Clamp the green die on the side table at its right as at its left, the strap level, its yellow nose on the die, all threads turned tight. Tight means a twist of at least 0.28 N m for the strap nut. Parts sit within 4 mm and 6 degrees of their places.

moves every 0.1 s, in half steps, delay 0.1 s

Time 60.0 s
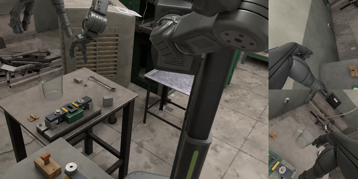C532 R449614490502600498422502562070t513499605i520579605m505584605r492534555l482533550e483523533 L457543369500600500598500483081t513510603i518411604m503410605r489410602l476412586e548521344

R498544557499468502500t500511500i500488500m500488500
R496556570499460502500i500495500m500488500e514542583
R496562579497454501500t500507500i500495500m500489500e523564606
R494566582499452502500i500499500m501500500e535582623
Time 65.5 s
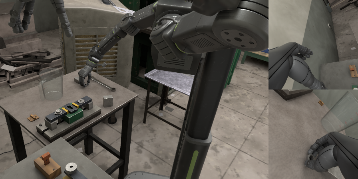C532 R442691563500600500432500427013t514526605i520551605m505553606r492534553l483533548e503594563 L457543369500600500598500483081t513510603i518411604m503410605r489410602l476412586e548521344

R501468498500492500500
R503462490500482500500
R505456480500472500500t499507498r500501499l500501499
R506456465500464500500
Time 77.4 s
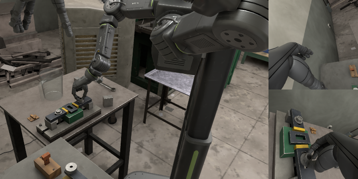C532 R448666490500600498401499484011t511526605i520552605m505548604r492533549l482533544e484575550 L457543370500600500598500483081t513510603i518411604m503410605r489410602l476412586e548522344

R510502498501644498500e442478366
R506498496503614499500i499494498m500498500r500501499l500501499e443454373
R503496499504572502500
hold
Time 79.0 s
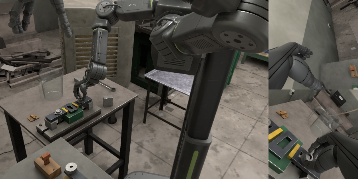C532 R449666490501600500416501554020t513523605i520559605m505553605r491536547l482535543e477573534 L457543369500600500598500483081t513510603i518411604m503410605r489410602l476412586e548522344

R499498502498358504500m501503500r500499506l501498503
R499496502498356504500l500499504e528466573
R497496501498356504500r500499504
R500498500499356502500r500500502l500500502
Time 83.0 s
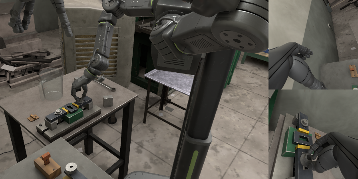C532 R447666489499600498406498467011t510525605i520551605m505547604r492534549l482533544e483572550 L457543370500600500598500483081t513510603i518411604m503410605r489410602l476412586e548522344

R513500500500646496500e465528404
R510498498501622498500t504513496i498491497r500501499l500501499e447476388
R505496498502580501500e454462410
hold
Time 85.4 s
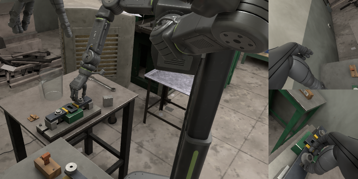C532 R448666489500600500452500412028t512519605i520559605m505559605r492534555l482533549e481564549 L457543369500600500598500483081t513510603i518411604m503410605r489410602l476412586e548522344

R504498500500356500500e491558460
R503500504502356501500l501500501e494576450
R504500504503358499500e495582435
R504500506503366499500e493574420
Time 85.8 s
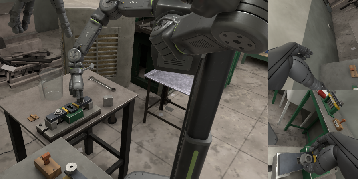C532 R448666488499600498520498402028t513519605i520559605m505559605r492534556l482533549e479571543 L457543369500600500598500483081t513510603i518411604m503410605r489410602l476412586e548522344

R504500504503404499500
R504500502501446498500
R504498502
R504498502500492500500
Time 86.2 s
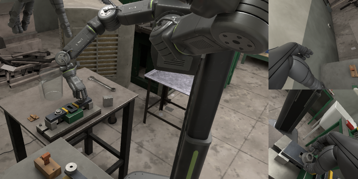C532 R448666488500600499576499435028t513519605i520559605m505559605r492534556l483533550e478580533 L457543369500600500598500483081t513510603i518411604m503410605r489410602l476412586e548522344

hold
hold
hold
R503500499500474500500t500507499i500496500m501496500
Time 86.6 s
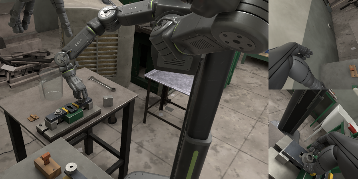C532 R448666488500600499580499440028t513519605i520559605m505559605r492534556l483533550e478580533 L457543369500600500598500483081t513510603i518411604m503410605r489410602l476412586e548522344

R503500499500454500500
R503500499500454500500t500506500i500496501m500496501
R502500501500470500500t500503500i500496500m500496500
Rt500503500i500495500m500495500
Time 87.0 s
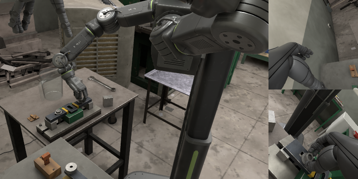C532 R448666488501600499589499455018t513525604i520556605m506556605r492534556l483533550e477581528 L457543369500600500598500483081t513510603i518411604m503410605r489410602l476412586e548522344

R504500502500502500500i500494500m500495500
R503500504502544501500t500499500i500499500m500495500
R500500504502588501500m500495500
R500500504500622500500m500497500
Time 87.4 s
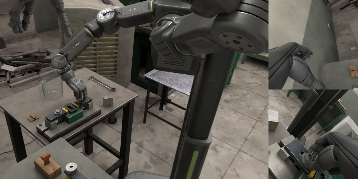C532 R448666488501600499591499458014t513525605i520553606m505550605r492534556l483533550e477581528 L457543369500600500598500483081t513510603i518411604m503410605r489410602l476412586e548522344

R499498506500640500500t501507499i499495499m500499499r500500499
R499496506497646501500t501512497i499492498m499497498r500500498l500500498
R501496507497648501500t502515496i499491498m499495497r500500497
R502496505497648501500t502513496l500500498
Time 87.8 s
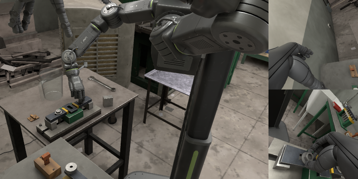C532 R448667489500600501540501409013t512525605i520553606m505549605r492534555l483533550e482578545 L457543369500600500598500483081t513510603i518411604m503410605r489410602l476412586e548522344

R504496502496644500500i498491497r500500498l500500498
R504494502494626499500r500500498e471410474
R504494504496604500500i498490497r500500498l500500498e472432466 Le501494503
R503496508500588500500
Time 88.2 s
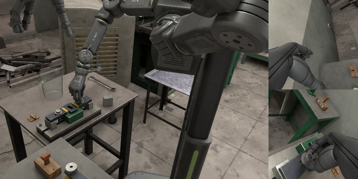C532 R448667488500600500465500406011t511526604i520552606m505548605r492534552l482533547e482566550 L457543369500600500598500483081t513510603i518411604m503410605r489410602l476412586e548522344

R504498511503582499500t505514496i499493498m500497499r500500498l500501498e489484481
R504498509503598499500e502514501
R505498507503618499500r500500498l500501498e512546515
R510498507503634499500e510562503
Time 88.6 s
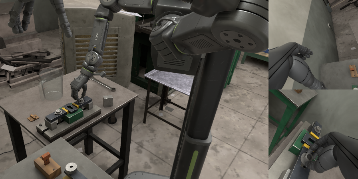C532 R448667489500600498430499429011t511525604i521551606m505547605r492534550l482534545e480562547 L457543369500600500598500483081t513510603i518411604m503410605r489410602l476412586e548522344

R513498506504642497500e503568481
R512498504502646496500i497492497r500501499l500501499e495568457
R511498501501640498500e493566447
R511498501503602499500
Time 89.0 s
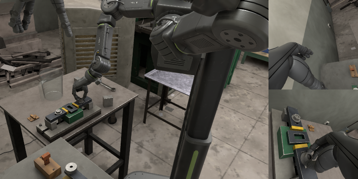C532 R448667490500600499400500503011t512526604i521552606m505547605r492534548l482535543e481572545 L457543369500600500598500483081t513510603i518411604m503410605r489410602l476412586e548522344

R508498502502558501500
Ri499490497m500498499r499501499
R504498502500508500500
hold
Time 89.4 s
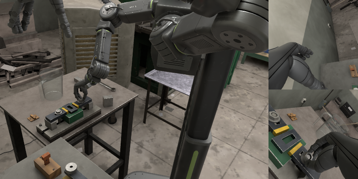C532 R449667490500600500410501544011t513526604i520553606m505547605r492535548l482536543e480578540 L457543369500600500598500483081t513510603i518411604m503410605r489410602l476412586e548522344

hold
hold
R502498501500498500500t501506499i499495499m500499500
R502498501500496500500t501500500i499500500m500499500
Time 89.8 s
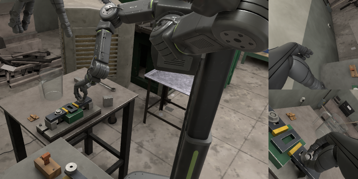C532 R449667490500600500411501546011t513526604i521552606m505547604r491535547l482536543e480578540 L457543369500600500598500483081t513510603i518411604m503410605r489410602l476412586e548522344

R502498501500490500500t500499500i500501500m500501500
R502498501500480500500t500499500i500502500m500502500
R499498502499446502500t500498500i500502500m500503500
R499500502499408502500t500497500i500503500m500503500e525488562
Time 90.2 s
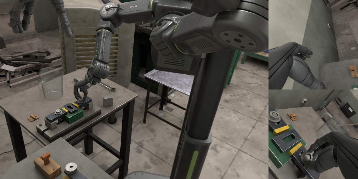C532 R449666490501600500410501543014t513524605i521554606m505548605r491535547l482536543e480578541 L457543369500600500598500483081t513510603i518411604m503410605r489410602l476412586e548522344

R499500502498378499500t500493500i500506499m500510500r500500502l500498502e545496592
R501498503500364500500t500495500r500499503l500499502e552500593
R499496502499358502500t500498499i499503499r500499506l500499503e528468564
R499496502498356504500i499500500e498440521
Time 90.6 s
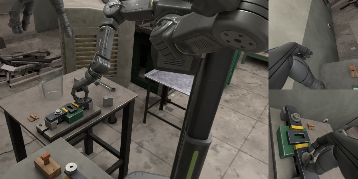C532 R448667489501600500400501497024t513520605i521559606m505555605r491535548l482534544e485576552 L457543369500600500598500483081t513510603i518411604m503410605r489410602l476412586e548521344

R498496499496356503500l501498503
R498498499497356501500r500500502l501499503
R500496500497356501500t499500501r500500502l501499503
R500496500498356499500e461476427
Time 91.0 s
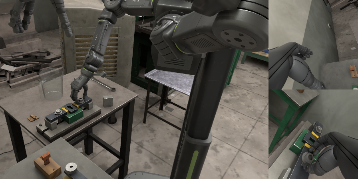C532 R448667489500600500431500427027t513519604i520560605m505559605r491534553l482533547e483567552 L457543369500600500598500483081t513510603i518411604m503410605r489410602l476412586e548521344

R502494501500356500500e471510434
R504498502502356501500l500500501e482542442
R506500505503356499500e490568444
R504500504504356500500e496582437
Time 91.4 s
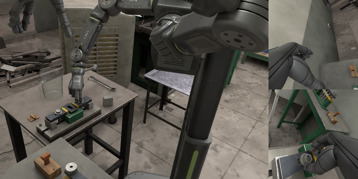C532 R447666488499600498503498400028t512519605i520560605m505559605r491534555l482533549e478566542 L457543369500600500598500483081t513510603i518411604m503410605r489410602l476412586e548522344

R504500504504358500500e497580422
R504500504504366500500 L504498502
R504500504503404499500
R504498502501444498500
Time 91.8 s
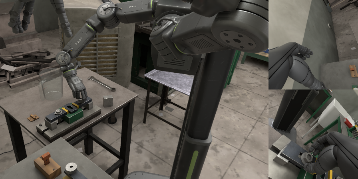C532 R448666488500600499579500439028t512519605i520560605m505559605r491534555l482533550e477577531 L457543369500600500598500483081t513510603i518411604m503410605r489410602l476412586e548522344

hold
hold
hold
hold
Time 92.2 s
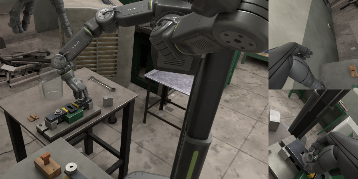C532 R448666488501600500592499460027t512519605i520560605m505559605r491534555l482533550e476580525 L457543369500600500598500483081t513510603i518411604m503410605r489410602l476412586e548522344

R503500499499480502500t500507500i500494500m501496501
R505500498499462502500
R504500500500462500500t500506500i500494500m500495500
Rt500506500i500494500m500494500
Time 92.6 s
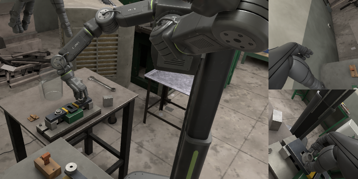C532 R448666488500600499595500468019t512524605i520555606m506556606r491534555l482533550e476580524 L457543369500600500598500483081t513510603i518411604m503410605r489410602l476412586e548522344

R502500501500490500500t500501500i500498500m500494500
R502500501500504500500t500501499i500499499m500494499
R502500501500544500500m500494499
R501500503500588500500t501507498i500496499m500499499
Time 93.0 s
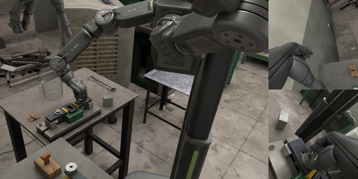C532 R448667488501600500597499478014t512525605i520553606m505550606r491534555l482533550e476580521 L457543369500600500598500483081t513510603i518411604m503410605r489410602l476412586e548522344

R500500504500622500500t501512497i499494499m500498499r500500499l500500499
R499498506500638500500t502516496i499492498m499497498r500500497l501500498e530486627
R499498506500646500500m499495498
R501496507498648499500t504514496i498492498l501500498
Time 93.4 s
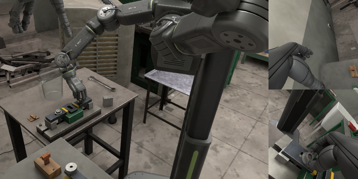C532 R448667488500600500572500431011t511527604i520552606m505549605r491534554l482533549e478579535 L457543369500600500598500483081t513510603i518411604m503410605r489410602l476412586e548522344

R502496505497648501500r500500498l501500498
R503496504497648501500i498491497r500500498l500500498
R504496502496642500500
R504496502494636499500r500500498l500500498e477418479
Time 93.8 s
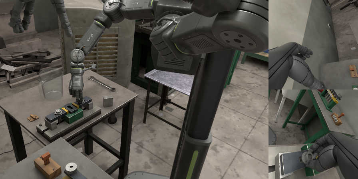C532 R448667489500600501500501400010t511527605i520553606m505548605r492534551l483533547e483573550 L457543369500600500598500483081t513510603i518411604m503410605r489410602l476412586e548522344

R504496504496636500500e476442468
R503498508500640500500e488478480
R505500512504644500500t507517496i499495499m500498499r500501498l500501499e505530503
R509500509505646498500e525582522
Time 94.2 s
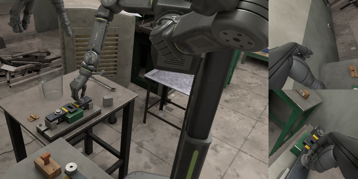C532 R447666488500600497432497427011t509525605i520550605m505547605r492534550l482533545e480563548 L457543370500600500598500483081t513510603i518411604m503410605r489410602l476412586e548522344

R512500508504646496500e538620522
R514502507503644495500e530618495
R513502506503614495500t507516495i499493498r500501499l500501499e513582475
R510500503501572498500e502544474
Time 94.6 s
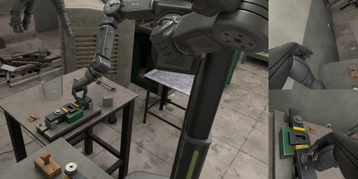C532 R448667489499600499400499498011t511527605i520552606m505548605r492535548l482534544e484577550 L457542370500600500598500483081t513510603i518411604m503410605r489410602l476412586e548522344

R506500501i498490496
hold
hold
hold
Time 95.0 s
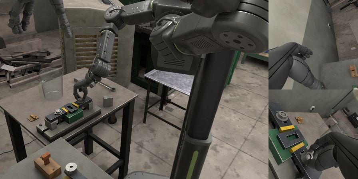C532 R449667490500600499404500528010t513528605i520553606m505548605r492536547l482535543e484583547 L457543369500600500598500483081t513510603i518411604m503410605r489410602l476412586e548522344

R502500501500498500500t502509497i499493498m500498499
R502500501500496500500t500502500i500498500m500499500
R502500501500490500500t500499500i500501500m500501500
R502498501500480500500t500499500i500502500m500502500
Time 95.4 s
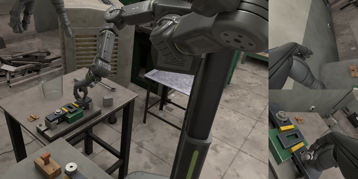C532 R449667490500600499404500528011t513527605i521553606m505547605r492536547l482535543e485583547 L457543369500600500598500483081t513510603i518411604m503410605r489410602l476412586e548522344

R499498502500446500500t500499500i500502500m500503500
R497498501500408500500t500498500i500503500m500503500
R497500501500378500500t500494499i500506499m500508500r500500501l500500501
R499498502499362502500t500493499i499505499m500509500r500499504l501498502e501434534
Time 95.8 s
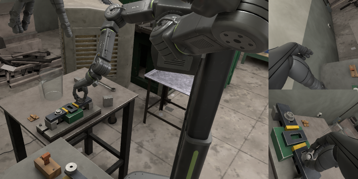C532 R449667490500600500400500505016t513525605i521556606m505550605r492536547l482535543e485580550 L457543369500600500598500483081t513510603i518411604m503410605r489410602l476412586e548522344

R502498501499358502500t500495499i499502499r500499503l500499504
R502496501499356502500t500498500r500499505l500499503
R500496500500356500500i500499500m501501500
R500496500500356500500r500499504l500500501
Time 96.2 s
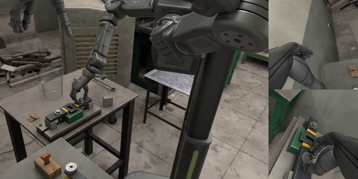C532 R448667489500600500424500435028t513518604i520560605m505559605r492534551l482533546e484570554 L457543369500600500598500483081t513510603i518411604m503410605r489410602l476412586e548522344

R500496500500356500500r500500502l500500501e464478433
R503496499498356499500l500500501e474518440
R504498500500356500500r500500501l500500501e484550447
R505500503503356499500l501500502e493572447
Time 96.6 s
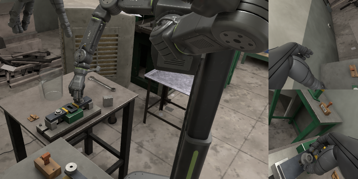C532 R447667488499600498493498400028t513518605i520559605m506559605r492534555l482533548e479565544 L457543369500600500598500483081t513510603i518411604m503410605r489410602l476412586e548522344

R504500504504356502500e496584437
R505500507504358500500e496580419
R505500507504360500500
R505500503503366499500
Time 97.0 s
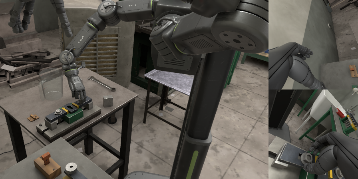C532 R448667488499600498559499419028t513519605i520559605m506559605r492534556l482533550e478576536 L457543369500600500598500483081t513510603i518411604m503410605r489410602l476412586e548522344

R505498498501402498500
hold
R503498499500478500500
hold
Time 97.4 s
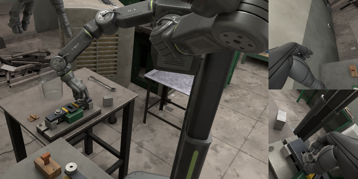C532 R448667488500600499596499473028t513519605i520559605m506559605r492534556l482533550e477581522 L457543369500600500598500483081t513510603i518411604m503410605r489410602l476412586e548522344

hold
hold
R504498500500486500500t500506500i500496501m500496501e495488479
R504498500500474500500e492480462
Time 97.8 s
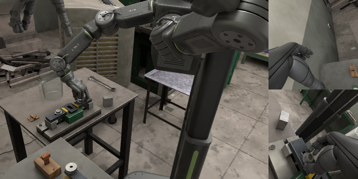C532 R448667488500600499598500478028t513519605i520559605m506559605r492534556l482533550e476581521 L457543369500600500598500483081t513510603i518411604m503410605r489410602l476412586e548522344

R504496502500474500500t500506500i500495500m500495500
Rt500505500i500493500m500494500
Rt500505500i500493500m500494500
R503498504500504500500t500500499i500498500m500494500
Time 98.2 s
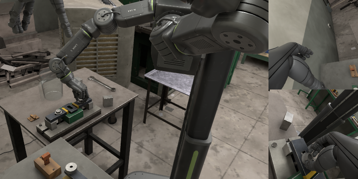C532 R449667488501600499599499489018t513524605i520555606m506555606r492534556l482533550e475578517 L457543369500600500598500483081t513510603i518411604m503410605r489410602l476412586e548522344

R501500503500542500500t500500499m500494499e505508534
R501500503500586500500t500504499i499495499m500499499
R498500504500622500500t501510498i499493498m499498498r500500499e520506615
R499498506500640500500t502514497i499492498m499496498r500500497l500500498e533504640
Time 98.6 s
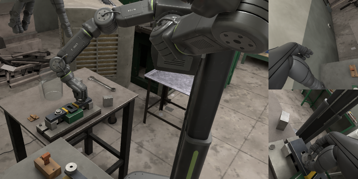C532 R449667488500600500596499473014t512524605i520552606m506549606r492534556l482533550e476579521 L457543369500600500598500483081t513510603i518411604m503410605r489410602l476412586e548522344

R499498506500646500500t503516496i499491497m499495498
R499498506500648500500t504514496m500495498
R499498506497648501500r500500498l501500498
R500498504497648501500t505513496r500500498
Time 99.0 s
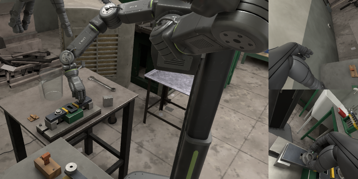C532 R448667489500600501551501414011t510527604i521551606m505549605r492534553l482533548e480578542 L457543370500600500598500483081t513510603i518411604m503410605r489410602l476412586e548522344

R503498504496648500500
R504496502494646499500r500500498l500500498
R504496504496634500500e472420470
R503496508497618501500
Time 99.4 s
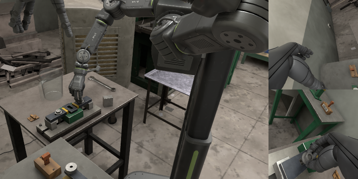C532 R448667489501600500474500404011t511526604i522551606m505548605r492533551l483533546e482569551 L457543369500600500598500483081t513510603i518411604m503410605r489410602l476412586e548522344

R503498513502608501500t506515496m500497499r500501498l500501498e494486490
R506500510504612500500e507528508
R507500508503626499500e526574529
R510500507502636496500e539612529
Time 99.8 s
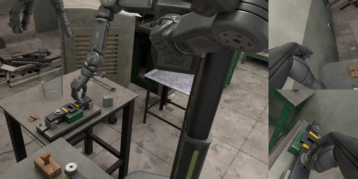C532 R447667489499600498422498438011t511525605i521550606m505547605r492534549l482534544e480564548 L457543369500600500598500483081t513510603i518411604m503410605r489410602l476412586e548522344

R512500508502638496500r499501499l500501499e535618506
R512500508502606496500
hold
R506500501503528499500i497490497r500501499
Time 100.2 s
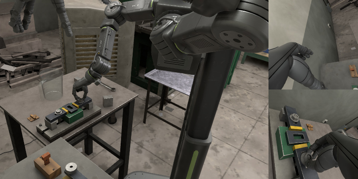C532 R448667490500600498400500497011t512526605i521551606m505547605r492535548l482535543e485579550 L457542370500600500598500483081t513510603i518411604m503410605r489410602l476412586e548522344

Rt504513496m500498499
R504498502t503511497i497491497m500499500
hold
Rl500500501
